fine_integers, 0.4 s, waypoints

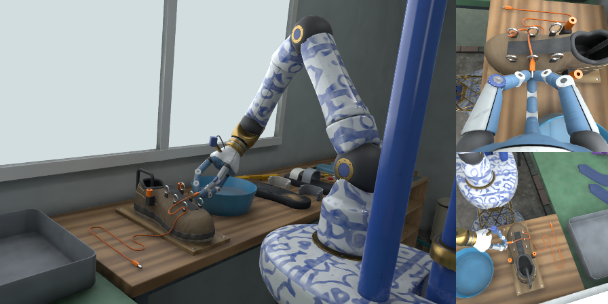R 468 62 101, 4 69 -72, 90 -34 -28, 4, tips 0 -11 146, 8 6 145, -7 4 145. Base. Camera -271 763 431, 67 -72 -20, -71 -69 9
46797,6163,10120,-20895,-12829,-5600,352,0,-1133,14557,846,559,14509,-674,395,14460,0,0,0

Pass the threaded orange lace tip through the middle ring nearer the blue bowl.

37466,-7239,10815,-24782,-8651,-5194,46,0,-932,14459,539,251,14335,-577,296,14362,-12,-2,0
